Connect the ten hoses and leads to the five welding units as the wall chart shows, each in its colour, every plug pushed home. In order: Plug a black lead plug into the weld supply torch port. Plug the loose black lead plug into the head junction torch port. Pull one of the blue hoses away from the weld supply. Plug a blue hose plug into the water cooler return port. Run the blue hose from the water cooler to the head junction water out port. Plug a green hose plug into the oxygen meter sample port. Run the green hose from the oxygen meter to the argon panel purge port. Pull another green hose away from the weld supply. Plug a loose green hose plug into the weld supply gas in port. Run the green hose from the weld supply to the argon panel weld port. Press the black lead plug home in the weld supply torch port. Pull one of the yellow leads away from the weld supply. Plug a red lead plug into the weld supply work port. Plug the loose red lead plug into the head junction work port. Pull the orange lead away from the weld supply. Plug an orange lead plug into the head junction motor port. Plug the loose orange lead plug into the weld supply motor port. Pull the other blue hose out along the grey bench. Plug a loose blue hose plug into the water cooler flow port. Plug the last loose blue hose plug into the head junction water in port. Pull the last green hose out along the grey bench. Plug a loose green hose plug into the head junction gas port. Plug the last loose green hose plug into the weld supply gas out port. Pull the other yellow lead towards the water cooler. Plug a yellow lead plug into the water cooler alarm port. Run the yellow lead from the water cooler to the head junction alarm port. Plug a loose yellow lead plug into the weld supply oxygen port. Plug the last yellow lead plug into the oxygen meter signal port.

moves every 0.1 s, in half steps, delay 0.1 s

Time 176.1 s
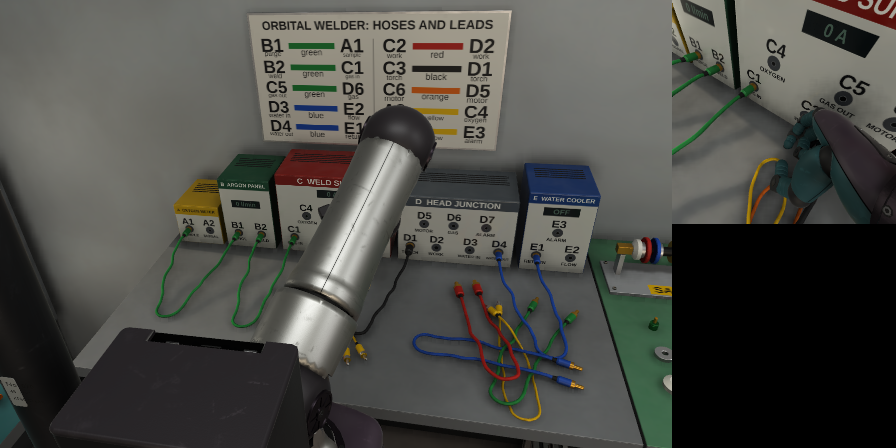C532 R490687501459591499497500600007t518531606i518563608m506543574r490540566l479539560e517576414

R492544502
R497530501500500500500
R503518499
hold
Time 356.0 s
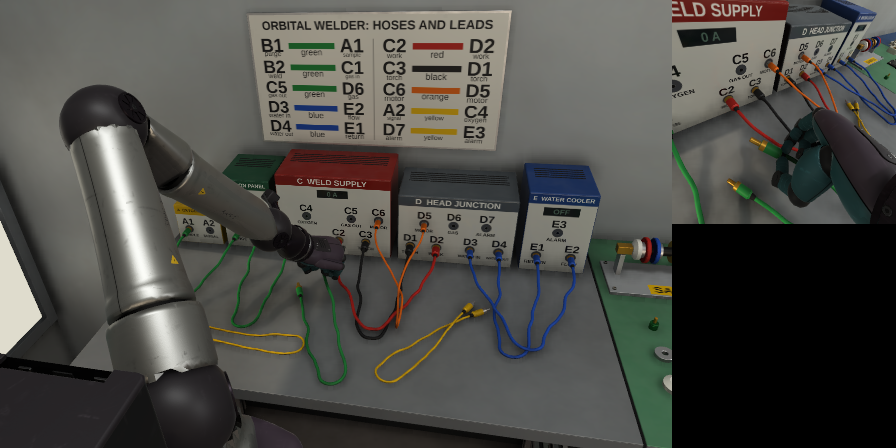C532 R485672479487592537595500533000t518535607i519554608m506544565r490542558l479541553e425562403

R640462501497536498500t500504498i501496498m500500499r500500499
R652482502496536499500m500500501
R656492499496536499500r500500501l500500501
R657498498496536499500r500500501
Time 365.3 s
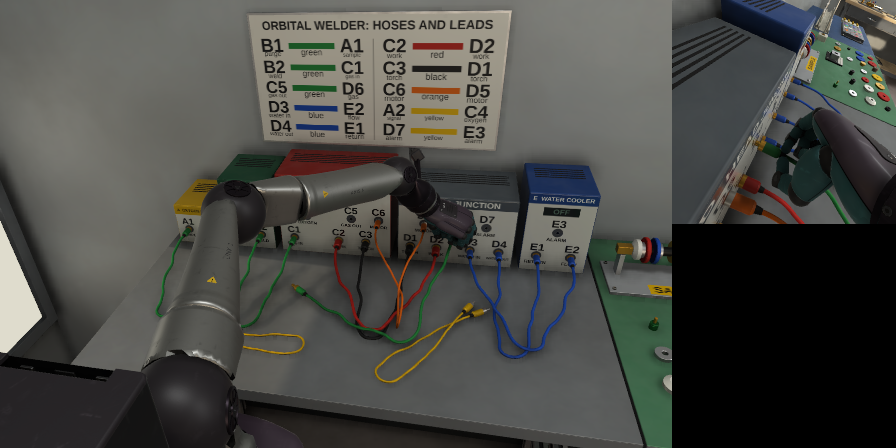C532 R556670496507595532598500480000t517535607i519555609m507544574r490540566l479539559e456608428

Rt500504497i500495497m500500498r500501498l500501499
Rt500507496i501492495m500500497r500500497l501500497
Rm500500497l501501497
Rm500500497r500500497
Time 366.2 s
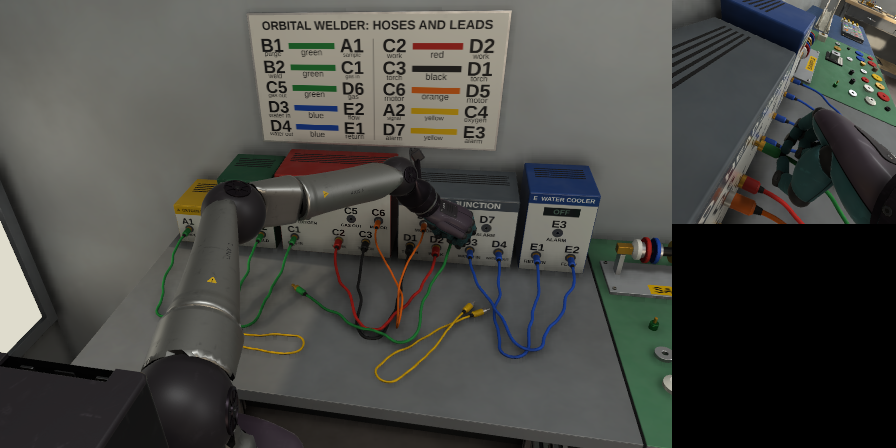C532 R556670496507595532598500480000t518536606i519554608m507544568r491540560l479540554e456608428

hold
R500498500t500504498i500495497m500500501
R501496506t500507497i501493496m499500500
R502494511t501509496i502491495m500500499r500501498l500501499
R501492517t501510495i502490494m500501498l500501498
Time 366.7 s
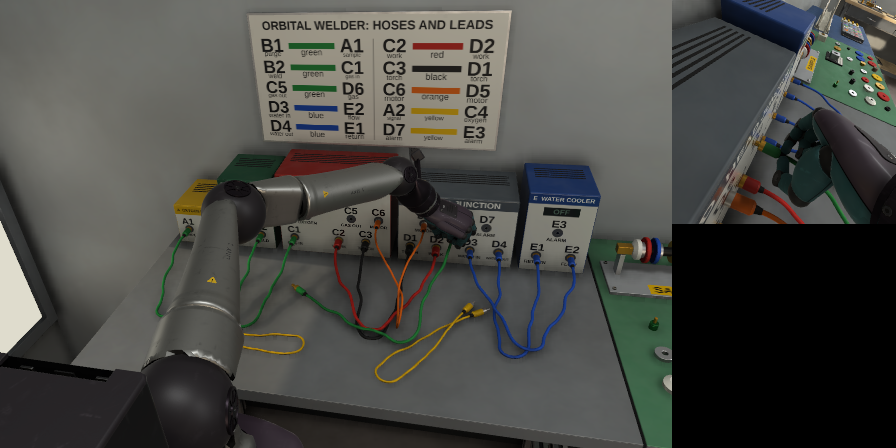C532 R556670496507595532598500479000t517536606i519554608m507544566r490541559l478540554e456608428

R498490525t502512494i502488493m500501498r500501498
R495490533t502513492i501486490m500501498r500501498l500500498
R493488536t503515492i502484489
R494490534t505516491i503482487m500500499
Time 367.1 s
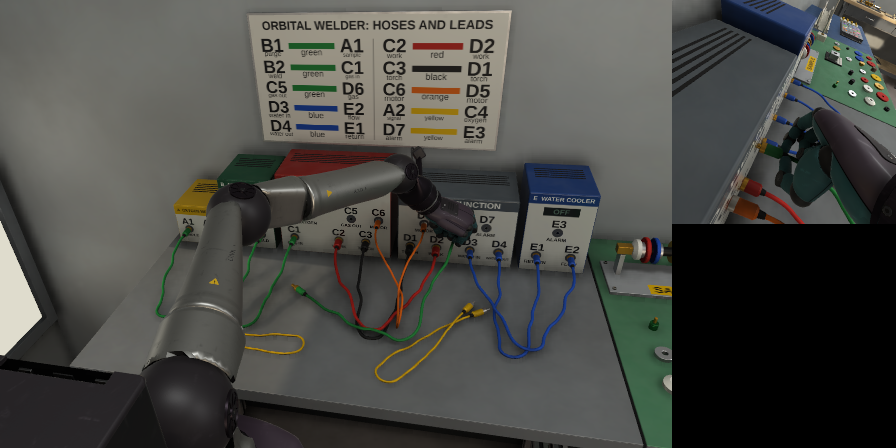C532 R557669497507595531598500478000t514537605i519555609m506545564r490542557l478541552e458609428

R495490537t506517490i504480486
Rt507517490
R495492530
R496496514
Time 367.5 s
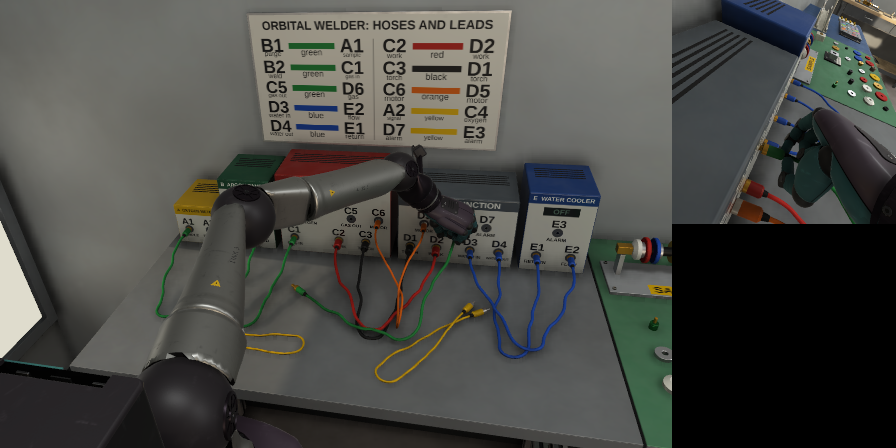C532 R557669498507595531597500477000t512538605i518555609m506545563r490543556l478541551e460610428

R498500496e489496502
R498502492e487496501
R498500492e490498501
R496498495
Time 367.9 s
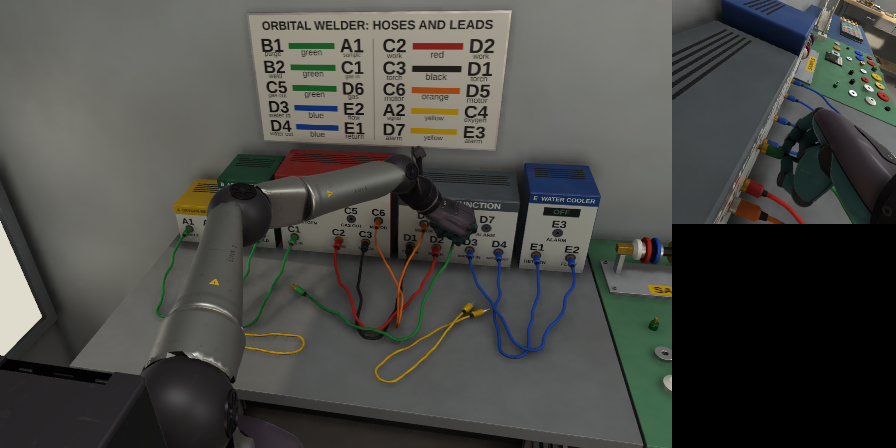C532 R557669497507594532598500479000t513538605i519554609m506545563r490543556l478541551e458609429

hold
hold
hold
R497496505
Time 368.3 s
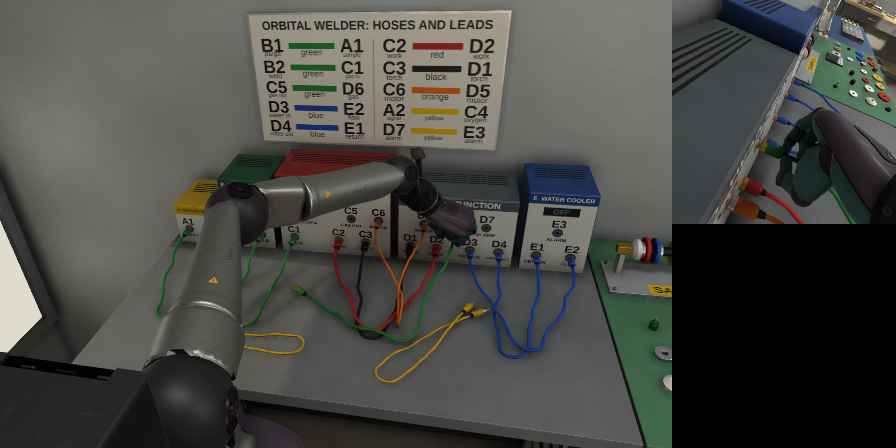C532 R557670497507595532598500479000t514538605i519554609m506545563r490543556l478541551e457609429

R497494512
R495492518
R495490526
R494490532
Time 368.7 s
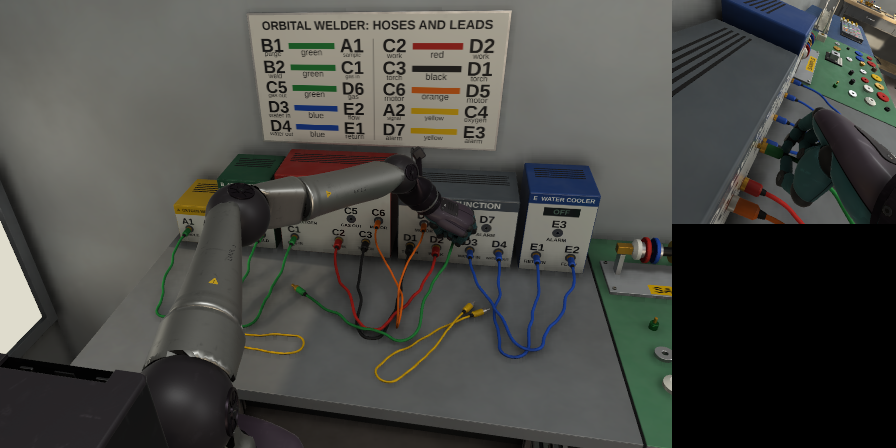C532 R557669497507595531598500479000t514538605i519554609m506545563r490543556l478541551e457609429

R493490536
R494490539
R493490541
hold
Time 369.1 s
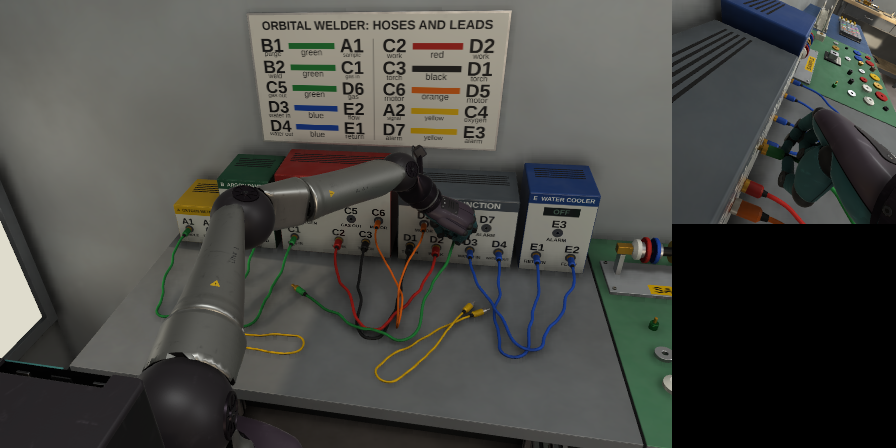C532 R557669498507595531597500477000t512538605i518555610m506545563r490543556l478541551e459610428

R493492536
R495496518
R498500503
R497500498
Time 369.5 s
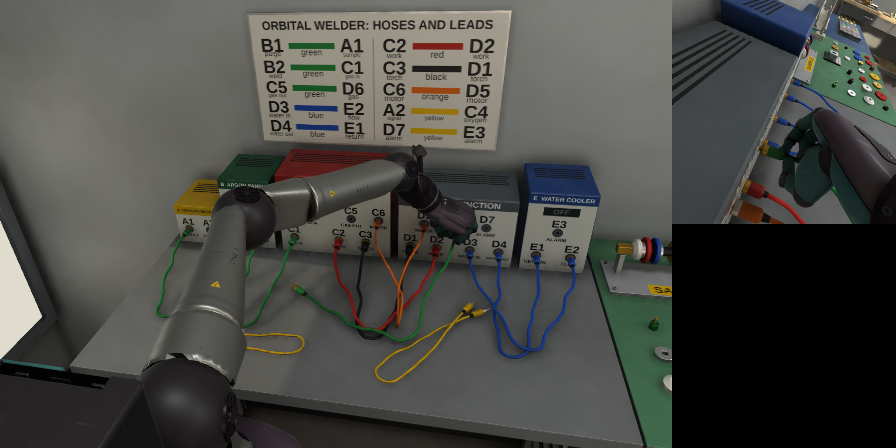C532 R557669498507595531597500477000t511538605i518555610m506545563r490543556l478541551e459610428

R497500498500496500500
R496498499
hold
hold
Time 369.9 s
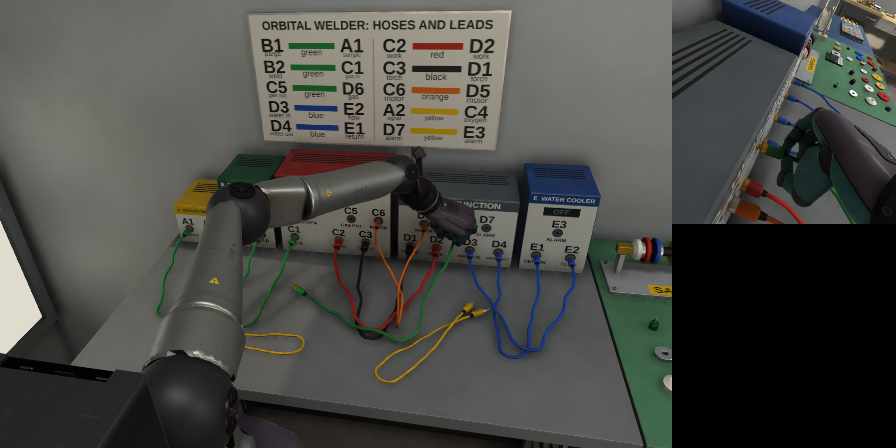C532 R557669497507594532598500479000t513538605i519554610m506545563r490543556l478541551e457609429

hold
hold
R497496508
R496494514
R494492520
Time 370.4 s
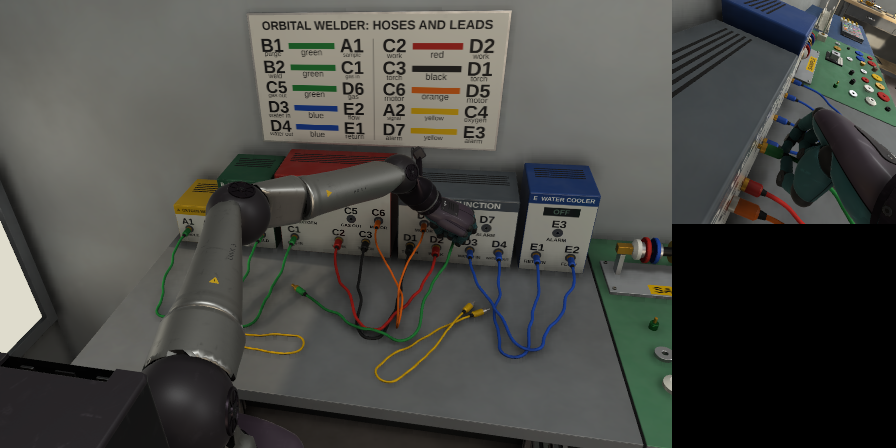C532 R557669497507595532598500479000t514538605i519554610m506545563r490543556l478541551e457609429

R494492524
hold
hold
hold
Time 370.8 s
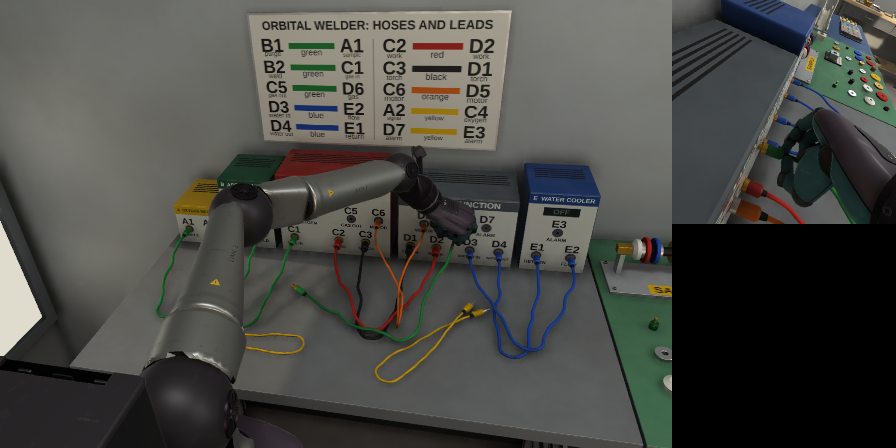C532 R557669497507595531598500478000t513538605i519554610m506545563r490543556l478541551e459609428

hold
R491494525
R487496530
R486496532
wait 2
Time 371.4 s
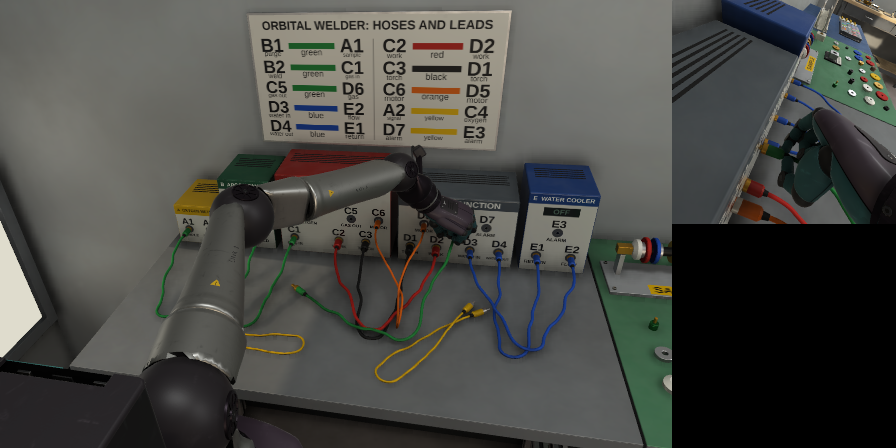C532 R557669499507595532598500478000t513538605i518555610m506545563r490543556l478541551e459610428

hold
hold
R492496516
R495496511t507515491i505481486
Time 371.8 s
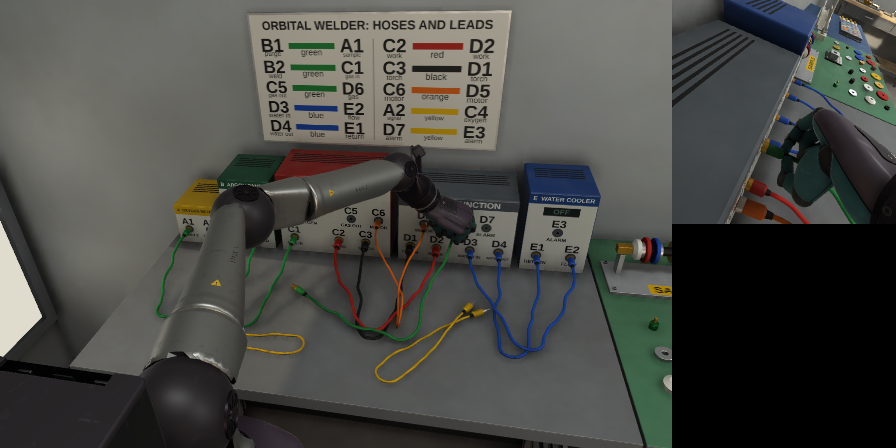C532 R557669499507595531597500477000t513538605i518555610m506545563r490543556l478541551e459610429

R498498506t506515492i504482487
R499500502t506514492
R498500499t506514493i504483488
R497498498
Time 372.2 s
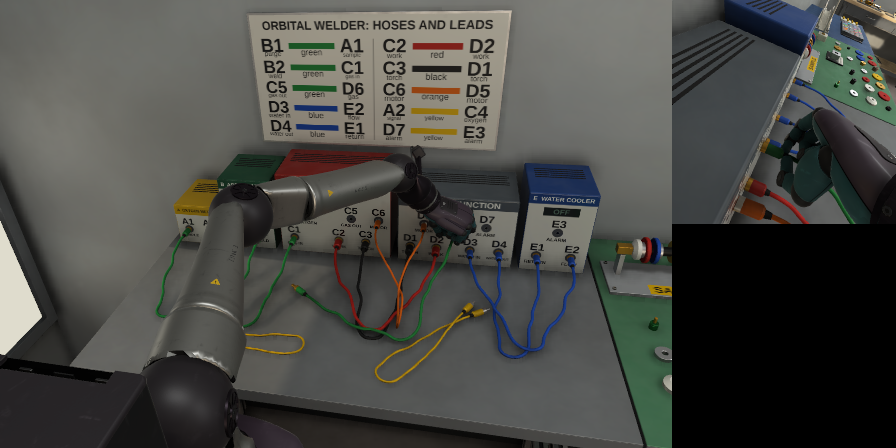C532 R557669498507595532598500478000t514538605i519554610m506545563r490543556l478541551e458609429

R497498498
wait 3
Rt504512494i503486490l500500501
R499498502t504505497i502495494m500500503r500499502l501499503
Rt503496500i500505497m500497507r500498507l501498507
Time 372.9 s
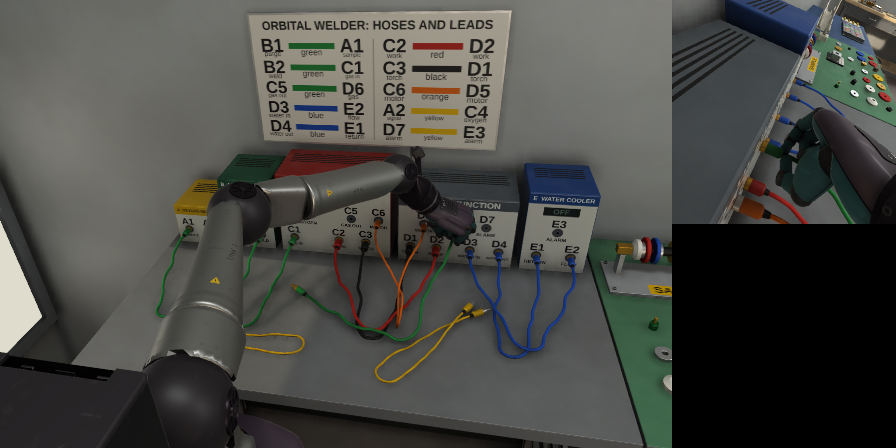C532 R557670498507595532598500479000t515538605i519554610m506545563r490543556l478541551e458609429

Rt503493502i499508498m500500508r500498505l501499505
Rt503493502i499507499m500500506
Rt501496501i499505500m500500505r500500502l500500502
Rt500499500i499501500
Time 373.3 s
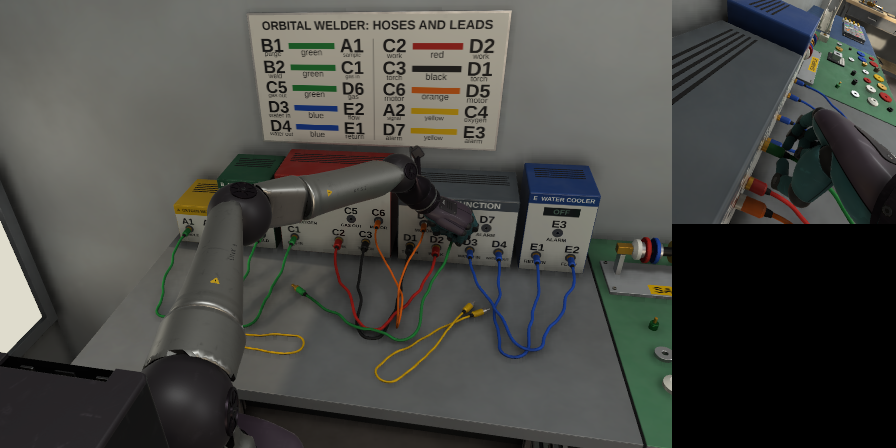C532 R556669499507595532598500480006t518532606i518562607m506544571r490540562l479540557e458609429

Rr500500502l500500502
R501494496i500500501r500500503l501500501
R493476488500498500500t500503499i500498499m500500499r500500501l501500500e484492499
R481456478501496496500t499500500i500499500m500501500r500500502l500500501
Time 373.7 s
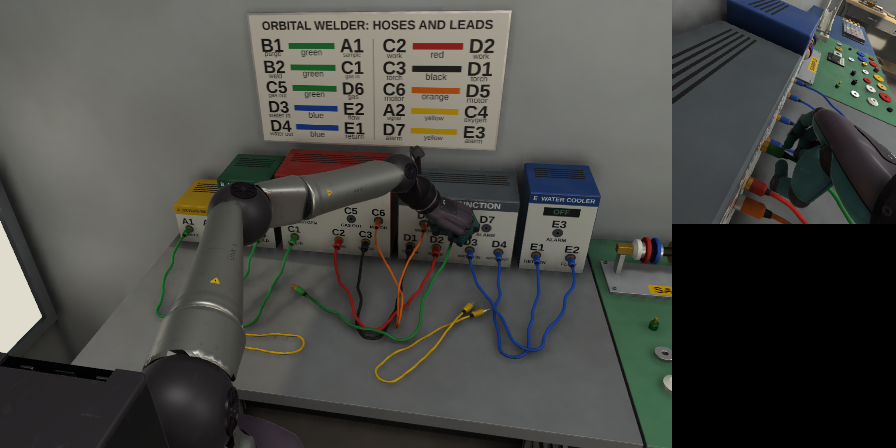C532 R557669499507595532598500479007t518531606i518564608m507543574r490540565l478540559e458609428

R453456455500486486500t500502499i500498499m500500499r500499500l500499500
R422466432499476476500t500504499i500496499m500500497r500500497l500500497
R390480423500464464500i501496498r500500497l501500497
R357490430501454458500t500498501i500501501m500500502r500500501l500500501
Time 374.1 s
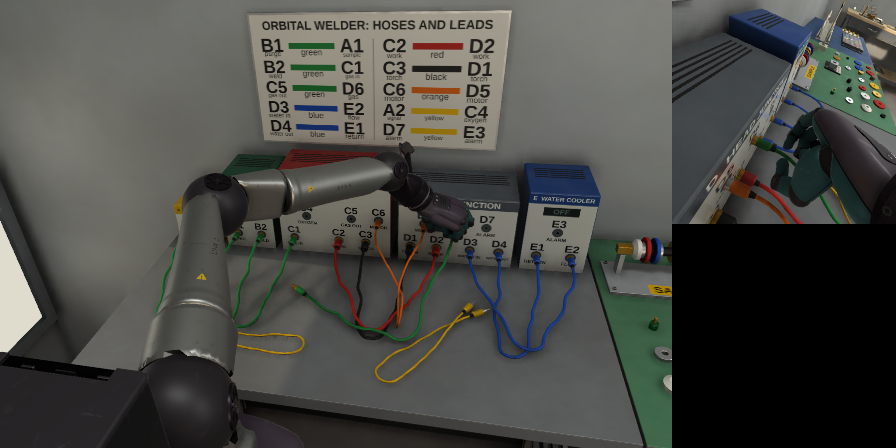C532 R551663493510594533599494486004t518534606i518561607m507543573r490540565l479539559e446603427

R339496442504448457500m500500502r500500502l500500502
R335500452504444464500m500500502r500500502
R335502459505442477500m500500501r500500501l500500501
R331502466504438493500e570302407
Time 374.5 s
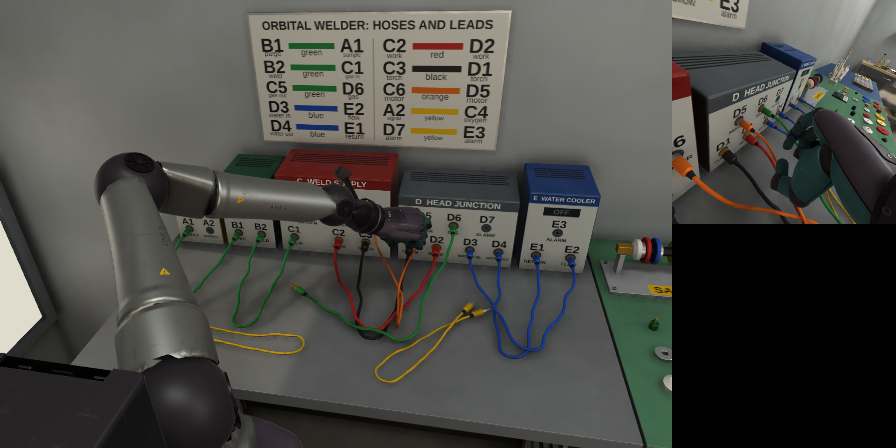C532 R528662484521590539595473512005t518532606i518562608m507543573r490540565l478539559e423587417

R323500475501436510500e601326408
R318506481495436526500e613362416
R332526486490438537500e628402440
R365566490484444540500e647454479
